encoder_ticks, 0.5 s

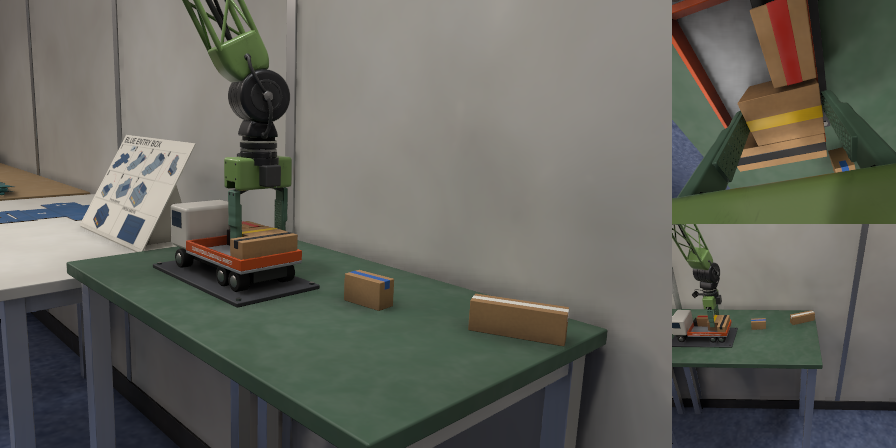R joints -7 35 118 -1 27 73, 740 80 86, 0 -1 -100, 91 42 0, 82. Torso joints 645. Base. Camera 563 -960 313, 29 94 -19, 96 -29 3
1970,2445,3389,2039,2357,2877,82,645,0,0,2048

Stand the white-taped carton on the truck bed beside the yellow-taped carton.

1974,2411,3367,2041,2414,2866,82,645,0,0,2048
